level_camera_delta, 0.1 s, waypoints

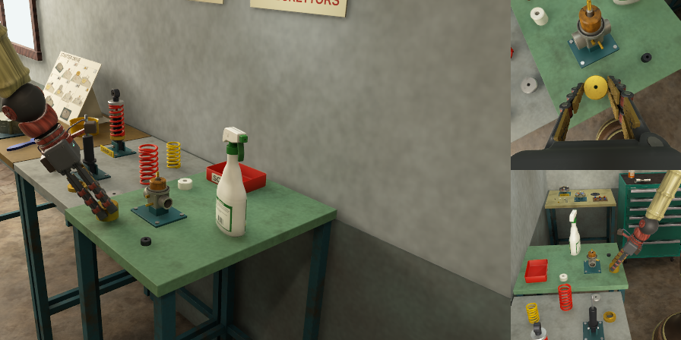R -325 494 1024, 49 86 16, 30 0 -95, 50. Camera 539, 2 36 93, 100 -5 0

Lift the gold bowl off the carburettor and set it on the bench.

R500512500500500500496
